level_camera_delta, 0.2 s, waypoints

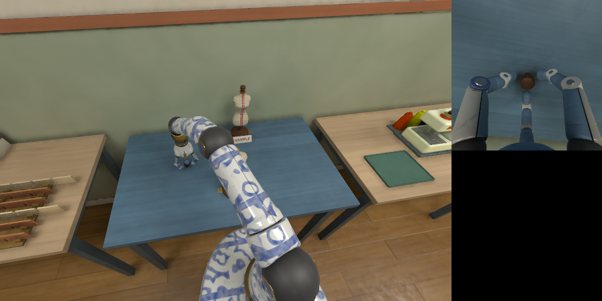R -199 774 589, 0 100 0, -98 0 19, 41, tips 0 -28 147, 25 14 147, -25 14 147. Base. Camera 803, 0 76 66, 100 0 0

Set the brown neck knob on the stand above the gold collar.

R500502500500500500499t500500500i500500500m500500500 B500500500
